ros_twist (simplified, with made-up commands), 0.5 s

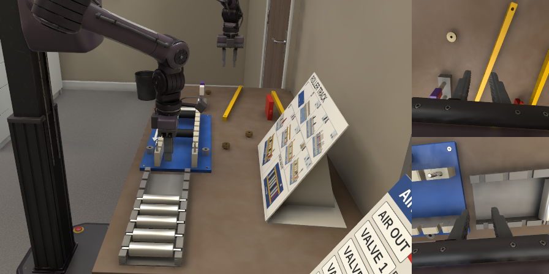R 393 -318 69, -1 0 -100, 0 -100 0, 37. L 584 397 144, 0 0 -100, 100 0 0, 32. Base. Camera 492 -1306 573, 0 91 -42, 100 1 3

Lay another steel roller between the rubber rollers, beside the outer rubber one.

right_twist: {linear: {x: -0.008, y: -0.230, z: -0.012}, angular: {x: 0.00, y: 0.00, z: 0.00}}
right_gripper: {position: 0.037}
left_twist: {linear: {x: 0.000, y: -0.001, z: 0.000}, angular: {x: 0.00, y: 0.00, z: 0.00}}
left_gripper: {position: 0.032}
cmd_vel: {linear: {x: 0.000, y: 0.000}, angular: {z: 0.000}}
